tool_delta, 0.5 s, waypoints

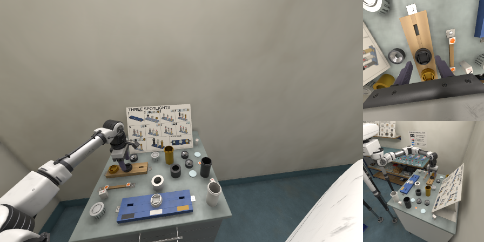R -297 520 438, 0 100 0, 12 0 -99, 59. Base. Camera 1485, 0 51 86, 100 0 0

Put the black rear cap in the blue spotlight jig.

R501499526500500498500
